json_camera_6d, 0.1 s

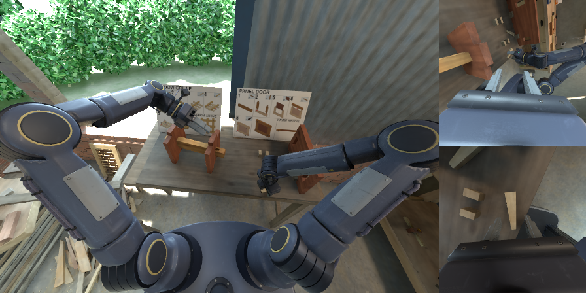R 223 201 700, 18 57 80, 34 73 -59, 50. L -58 -62 583, 77 54 33, 46 -13 -88, 46. Base. Camera 719, 0 -62 -78
{"right": {"position": [0.223, 0.201, 0.700], "rotation": [0.924, -0.377, 0.059, 0.337, 0.733, -0.591], "gripper": 0.050}, "left": {"position": [-0.058, -0.062, 0.583], "rotation": [0.431, -0.832, 0.350, 0.463, -0.129, -0.877], "gripper": 0.046}, "base": [0.000, 0.000, 0.000]}

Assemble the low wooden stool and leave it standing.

{"right": {"position": [0.225, 0.207, 0.709], "rotation": [0.924, -0.377, 0.060, 0.338, 0.733, -0.591], "gripper": 0.010}, "left": {"position": [-0.058, -0.062, 0.582], "rotation": [0.431, -0.831, 0.350, 0.463, -0.130, -0.877], "gripper": 0.046}, "base": [0.000, 0.000, 0.000]}
